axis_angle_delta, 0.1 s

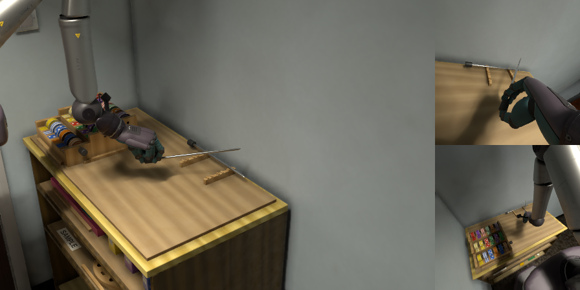R 501 -100 81, 26 10 -96, 80 -58 16, 20, tips 14 27 124, 25 62 126, 6 62 125, -10 43 56, -21 39 54. Base. Camera -114 -1224 784, 54 70 -46, 79 -61 0

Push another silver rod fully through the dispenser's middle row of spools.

position: -2.1 -1.8 0.3; rotation: -0.15 0.19 0.97 12.9; gripper: 0.5; thumb: 0.2 1.4 -0.4; index: -0.2 -1.0 -0.3; middle: 0.0 -0.5 -0.2; ring: 0.0 0.0 0.0; little: 0.1 0.0 0.0
base: 0.0 0.0 0.0
